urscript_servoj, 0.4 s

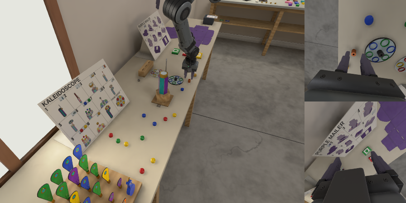R joints 9 10 -20 108 17 -107 38, 478 -205 371, 16 -10 -98, -56 -83 -1, 94. L joints 35 37 -122 90 -10 -32 34, 142 175 56, 0 -17 -98, 100 1 0, 34. Torso joints 746. Base. Camera -36 1244 778, 29 -68 -67, -92 -38 -1
servoj([0.1646, 0.1832, -0.3531, 1.8804, 0.2907, -1.8681, 0.6636]) # right
rq_move(0) # right
servoj([0.6184, 0.6490, -2.1367, 1.5752, -0.1788, -0.5663, 0.5879]) # left
rq_move(162) # left
set_torso([0.746])
set_base([0.000, 0.000, 0.0000])

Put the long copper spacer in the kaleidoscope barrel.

servoj([0.5984, 0.6250, -2.1412, 1.5416, -0.1548, -0.5552, 0.5737]) # left
